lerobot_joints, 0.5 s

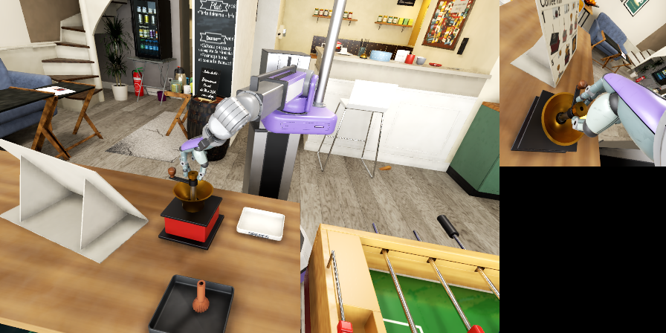R joints 32 92 186 -37 -97 95, 555 -445 207, 0 1 -100, -64 -77 0, 29, tips 14 24 122, 24 67 124, 7 69 123, -8 29 65, -17 31 57. Torso joints 709. Base. Camera 1230 -431 612, -85 19 -48, 16 98 10
{"j1.pos": 31.9, "j2.pos": 91.7, "j3.pos": 185.8, "j4.pos": -36.6, "j5.pos": -96.5, "j6.pos": 95.2, "grip.pos": 31, "thumb_x.pos": 14.3, "thumb_y.pos": 24.3, "thumb_z.pos": 122.0, "index_x.pos": 24.3, "index_y.pos": 67.2, "index_z.pos": 123.5, "middle_x.pos": 6.6, "middle_y.pos": 69.1, "middle_z.pos": 123.3, "ring_x.pos": -7.8, "ring_y.pos": 28.6, "ring_z.pos": 65.0, "little_x.pos": -17.1, "little_y.pos": 31.2, "little_z.pos": 56.8, "t1.pos": 709.5, "forward.pos": 0.0, "left.pos": 0.0, "turn_left.pos": 0.0}

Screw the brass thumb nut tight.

{"j1.pos": 38.1, "j2.pos": 91.9, "j3.pos": 87.5, "j4.pos": -19.0, "j5.pos": -60.0, "j6.pos": 33.0, "grip.pos": 38, "thumb_x.pos": 15.2, "thumb_y.pos": 22.2, "thumb_z.pos": 122.1, "index_x.pos": 23.9, "index_y.pos": 73.5, "index_z.pos": 123.3, "middle_x.pos": 6.6, "middle_y.pos": 73.3, "middle_z.pos": 123.3, "ring_x.pos": -8.5, "ring_y.pos": 30.4, "ring_z.pos": 74.0, "little_x.pos": -17.4, "little_y.pos": 30.9, "little_z.pos": 68.1, "t1.pos": 709.5, "forward.pos": 0.0, "left.pos": 0.0, "turn_left.pos": 0.0}
